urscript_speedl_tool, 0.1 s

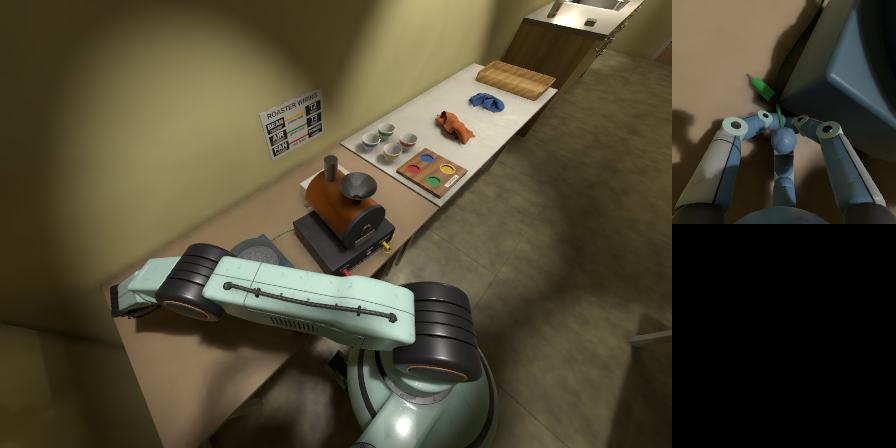R -387 761 295, 45 76 46, 72 -1 -70, 6, tips 0 -6 141, 0 5 142, 18 -10 95. Base. Camera 772, 0 82 58, 100 0 0

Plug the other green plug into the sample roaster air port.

speedl(in_tool([0.000, 0.000, 0.000, 0.00, 0.00, 0.00]), a=5)
rq_move(255)
set_thumb([0.000, -0.005, 0.014])
set_index([0.000, 0.000, 0.000])
set_middle([0.000, 0.000, 0.000])
set_base([0.000, 0.000, 0.00])
